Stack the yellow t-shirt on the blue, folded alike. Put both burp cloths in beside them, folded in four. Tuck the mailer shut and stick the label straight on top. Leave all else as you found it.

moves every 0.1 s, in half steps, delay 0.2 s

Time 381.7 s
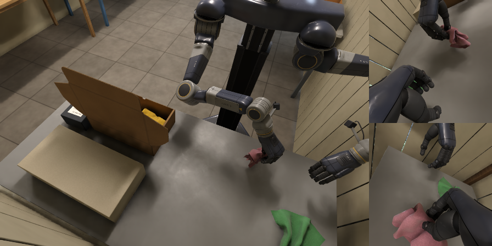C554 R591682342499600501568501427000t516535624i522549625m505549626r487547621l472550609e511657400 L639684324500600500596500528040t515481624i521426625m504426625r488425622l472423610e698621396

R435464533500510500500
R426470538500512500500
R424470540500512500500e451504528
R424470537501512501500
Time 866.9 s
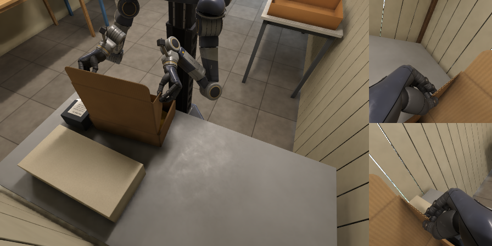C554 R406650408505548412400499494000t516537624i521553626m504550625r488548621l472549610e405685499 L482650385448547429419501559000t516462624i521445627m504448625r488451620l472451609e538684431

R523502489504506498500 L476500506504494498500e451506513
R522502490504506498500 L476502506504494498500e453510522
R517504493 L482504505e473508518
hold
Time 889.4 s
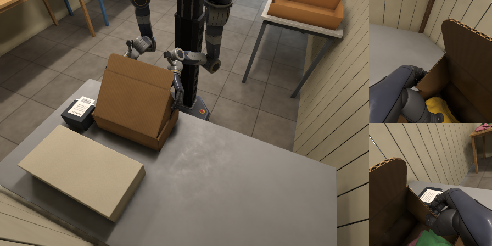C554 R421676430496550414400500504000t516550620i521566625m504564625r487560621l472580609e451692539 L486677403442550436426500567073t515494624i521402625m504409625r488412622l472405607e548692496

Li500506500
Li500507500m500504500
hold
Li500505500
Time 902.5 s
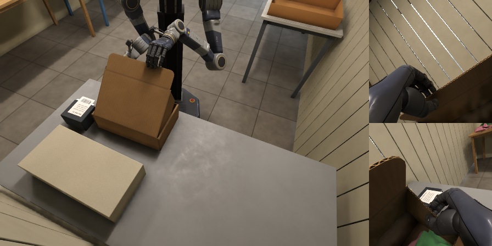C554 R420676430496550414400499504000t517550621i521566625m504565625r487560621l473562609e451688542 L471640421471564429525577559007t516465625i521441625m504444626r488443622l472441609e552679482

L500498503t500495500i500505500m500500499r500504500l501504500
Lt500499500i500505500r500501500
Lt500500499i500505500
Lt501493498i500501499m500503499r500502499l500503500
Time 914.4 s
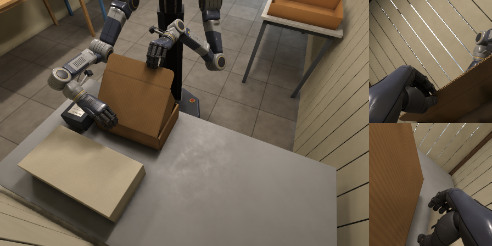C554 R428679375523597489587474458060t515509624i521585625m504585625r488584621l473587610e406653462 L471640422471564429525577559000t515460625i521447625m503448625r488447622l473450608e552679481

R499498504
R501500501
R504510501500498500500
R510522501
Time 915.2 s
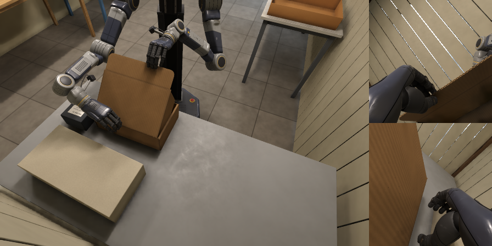C554 R430685375524597489588474460060t515509624i521585625m504585625r488584621l473587610e408653462 L471640422471564429525577559000t515460625i521447625m503447625r488447622l472450608e552679481

R509530505
R505528507
R502518507
hold
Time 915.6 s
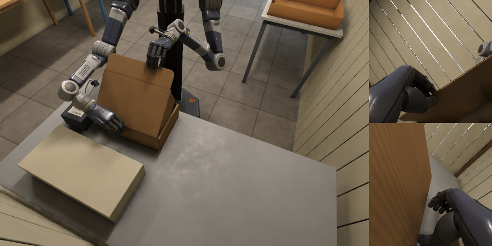C554 R431692376524597490588474460060t515509624i521585625m504585625r488584621l473587610e409655462 L471640422471564429525577559000t515460625i521447625m503448625r488447622l472450608e552679481

hold
L503502503497498503500
L505506507t502484494m501509495l500500501
L505510507497498503500
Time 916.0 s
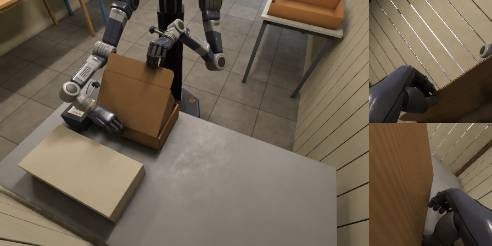C554 R431693376524597490588474460060t515509624i521585625m504585625r488584621l473587610e409656463 L471640422471563428524577559000t515460625i521447625m503447625r488447622l473450609e552679482

L505510507496500504500t502485494
L505512507496500504500
L506512505497498503500t502485495i499504499m502509496
R501500501 L506514505496498502500m502508496l499500500
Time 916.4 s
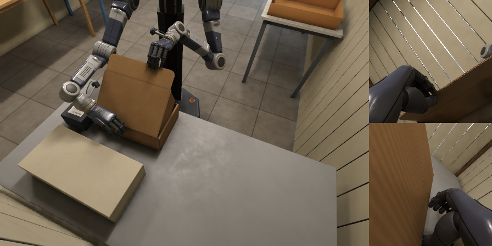C554 R431693376524597490588474460060t515509624i521585625m504585625r488584621l473587610e409656463 L472642423470561426523579556000t515460625i521447625m503447625r488447622l473450609e552683488

L505514507495500503500
L505516507493500505500e506516541
L503516505493500505500
L503518505495500503500
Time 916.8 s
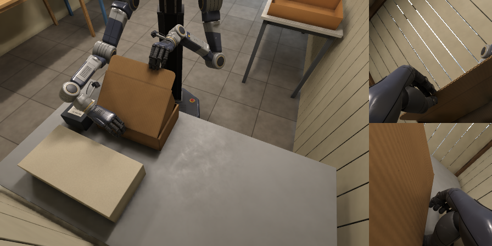C554 R431693376524597490588474461060t515509624i521585625m504585625r488584621l473587610e409655463 L473645425469556423521583552000t515460625i521447625m504447625r488447622l473450609e553686496

L503518505495500503500
L503516505493500505500
L502516504493500505500
L503518503493500505500
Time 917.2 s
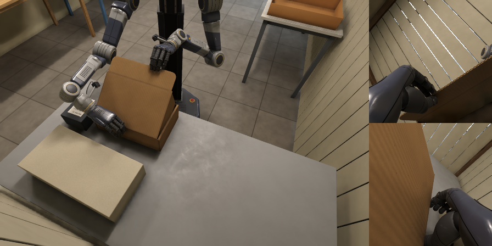C554 R431693376524597490588474461060t515509624i521585625m504585625r488584621l473587610e409655463 L473647426468552421519585548000t515460625i521447625m504447625r488447622l472450609e552690506

L501516501492500506500
Ri501500500 L499512501492500506500e445512585
L500516503493500505500e428504599
L503522503492500503500e437496591
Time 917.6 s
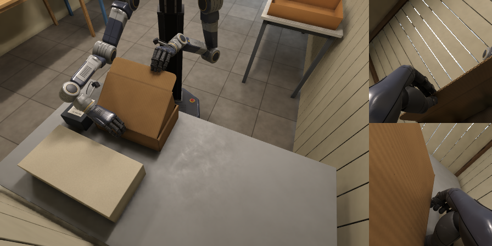C554 R431693376524597489588474460060t514509624i520584625m504585625r488584621l473587610e409655462 L473649427467545417516589542000t515460625i521447625m504447625r488447622l472450610e545692522

Rt502500501 L501522501493500505500e451490569
L500516500497500503500e472492537
Le491498510
Ri501500500 Lt501486495i500503499r500503499l501501499
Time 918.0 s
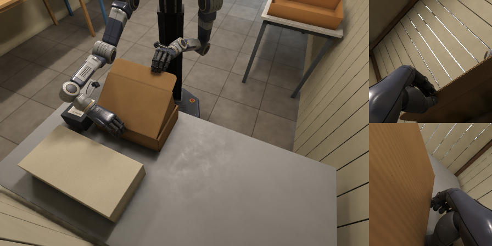C554 R431693376524597489588474460062t514508625i520584625m504585625r488584621l473587610e409655462 L474651428466540415515591538000t515460625i521447625m504447625r488447622l472450610e534691538

Rt502506500i501497500m500499500 L500508497
Rt502511499i501494500m500497500
Rt502515499i500492500m500496500
Rt502510499i501495500
Rt501502500i501498500m500499500
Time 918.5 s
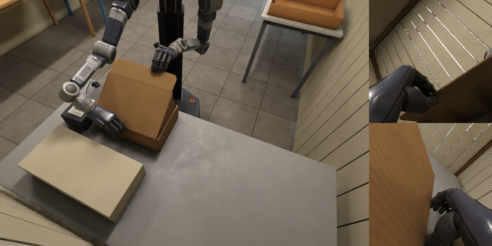C554 R431693375524597489588474460049t514517624i520581625m504582625r488584621l473587610e409655462 L474651428466540415515591538000t515460625i521447625m504447625r487447622l472450609e534691538

Rt501495500i501501500m500502500 Lt502483493i500504498
Rt501493500i501502500 Lt503474489i499509496m500511494r501505498e485498508
Rt501494500 Lt503473488i499510496e471494517
Rt501495500i501502500m500501500 Le467492519
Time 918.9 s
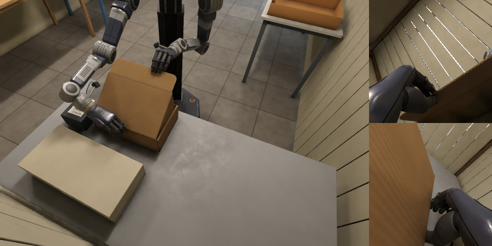C554 R431693375524597489588474460048t514518624i520581625m504582625r488584621l473587610e409655462 L474652428466541415515591538000t515460625i521447625m504447625r487447622l472450609e533691539

Ri501502500 Lt504473488m502512493e470492516
Rt501497500 Le474492514
Rt501497500i501502500m500501500
L501506496497500503500
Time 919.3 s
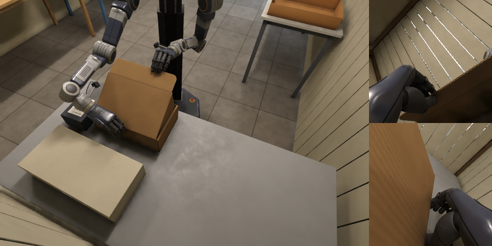C554 R431693375524597489588474460054t514514624i520582625m504583625r488584621l473587610e409655462 L473652428466541415515591538000t514460624i521448625m501448625r487447622l472450609e527689543

Rt501498501 L501508496493500505500
L501510499492498506500
L501512499492498506500
L500510497490500505500
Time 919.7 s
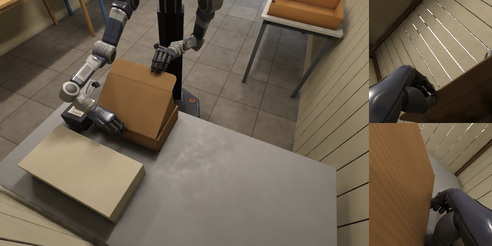C554 R431693375524597489588474460057t513511624i520582625m504584625r488584621l473587610e409655462 L473652428465536413513593533000t514460624i521448625m501448625r487447622l472449609e524687546

L500510497489500506500e486494506
L501510496491500508500m504513493l501502499e486496504
Rt502499500 L501510496492498506500e483494504
L500512497492498506500
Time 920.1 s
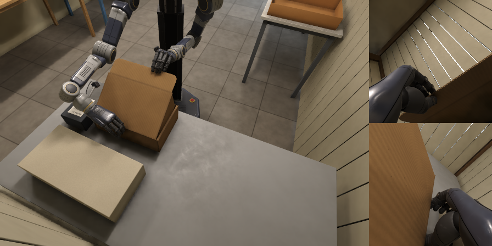C554 R431693375524597489588474460057t513511625i520582625m504584625r488584621l473587610e409655462 L473652428464528411511596526000t514460624i521447625m501448625r487447622l472449609e521686549

L501512496492500506500
L500512494492500506500
L500512494492500506500e494502492
L500512494492500506500e497502492
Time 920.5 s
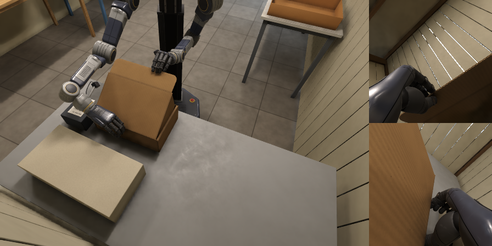C554 R431693375524597489588474460058t514511625i520582625m504584625r488584621l473587610e409655462 L473652428464520409508598518000t514460624i521447625m501448625r487447623l472448609e519685549

L500514494491498508500e492502491
L500514494491498508500e490500491
L500512494492500506500m504514492r501506497e490500491
L498510493496500504500e492500491
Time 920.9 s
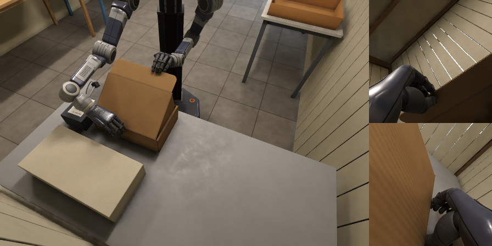C554 R431693375524597489588474460058t513510625i520582625m504584625r488584621l473587610e409655462 L474653428463511408504599510000t514460624i521447625m501447625r487446623l472447610e519685548

Le493502493
hold
hold
hold
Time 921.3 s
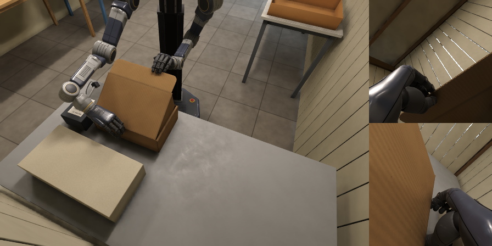C554 R431693375524597489588474460058t513510625i519582625m504584625r488584621l473587610e409655462 L473653428463507407503600506000t514460624i521447625m502447625r487446623l472447610e519686548

Lt504474489l501505498
hold
L500510494
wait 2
L500514494499500504500
L500518494496498504500
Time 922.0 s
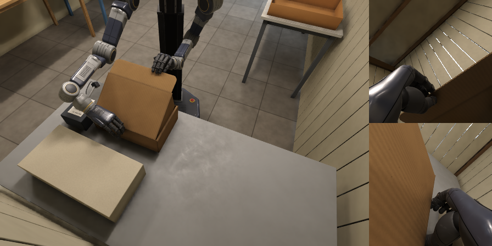C554 R431693375524597489588474460058t513510625i519582625m504584625r488584621l473587610e409655462 L474653428463507407503600506000t514460624i521447625m502447625r487446622l472447610e519686548

L500520494496498504500
L500522494499500504500
L500522492499500504500
L498522493497500506500
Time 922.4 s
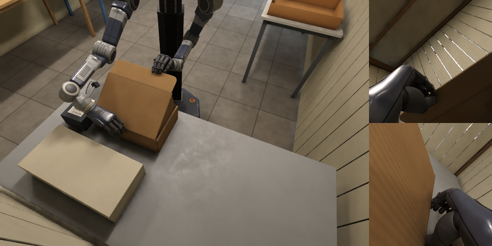C554 R431693375524597489588474460058t513510625i519582625m504584625r488584621l473587610e409655462 L474655428463502407502600502000t514459624i521447625m502447625r487446623l472447610e518686547

L498522493499500504500t504472486i499513493m503508496r501506498l501503499
L497522492
L497522492500500503500
L497522492
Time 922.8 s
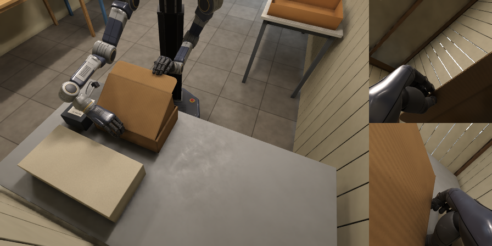C554 R431692375523597489588474460058t513510624i519581625m504584625r488584621l473587610e409655462 L474657428463498407500600498000t514458624i521446625m504446626r487445623l472446610e518686546

L495522493
L494522492503500503500
L494522492502500504500
L494522492
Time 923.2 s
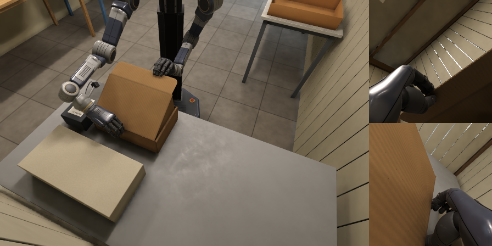C554 R430692375523597489588474460058t512509624i518581625m504584625r488584621l473587610e409655462 L474659428464496407499600496000t514457623i521445625m505445626r487444623l471446610e518686546

hold
L494514489504502501500
hold
hold
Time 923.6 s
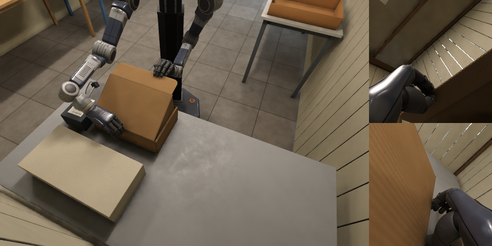C554 R430692375523597489588474459058t512509624i518581625m504584625r488584621l473587610e409655462 L475660429464495407498600495000t514457623i521445625m505445626r487444623l471446610e518686546

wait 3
L492516491
L492520491
L492522491
L492520491
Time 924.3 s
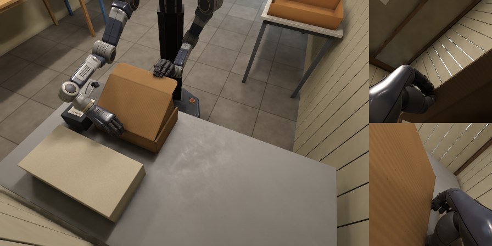C554 R430692375523597489588474459058t512509624i518581625m504584625r488584621l473587610e409655462 L475661428464495407498600495000t514457623i521445625m505445626r487444623l471446610e518686546

L492518491
L491520492
L490520491
L490518491
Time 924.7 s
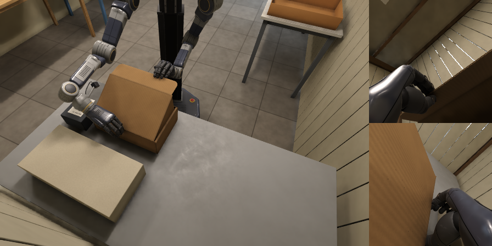C554 R430692375523597489588474459058t512509624i518581625m504584625r488584621l473587610e409655462 L474663428465495407498600495000t514457623i521445625m505445626r487444623l471447610e518686546

L493514493
L493514496
L493514496
L494514495
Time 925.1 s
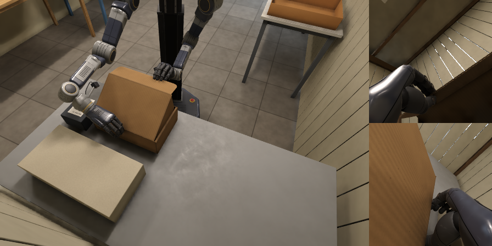C554 R430692375524597489588474459058t512509624i518581625m504584625r488584621l473587610e409655462 L474665427464495407498600496000t514458623i521446625m505445626r487445623l472449609e518686545

L494510495t504473487i499514495l500499500
Ll501500500
hold
hold
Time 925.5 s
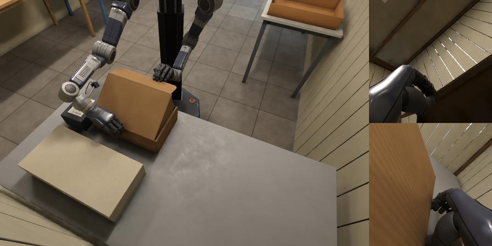C554 R430693375524597489588474460058t512509624i518581625m504584625r488584621l473587610e409655462 L473666427464495407498600496000t514458624i520446625m505445626r487446623l472450609e518686544

hold
hold
hold
L496510496t504476489i501511495m500508497r501504498
L496512496t503479491i501509496m500507497
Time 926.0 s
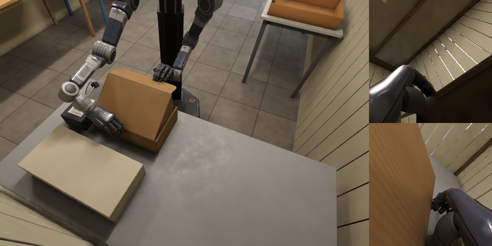C554 R430692375524597489588474460058t512509624i518581625m504584625r488584621l473587610e409655462 L473666427464495407498600496000t514459624i520446625m505446626r487446623l473450609e518687544

L497514495t503481492i500508497m500506498r500503499
L495514493t502482493i499507498r500502499
L497512495t502483493
L497514495t502483494i500506498m500506498l500499500
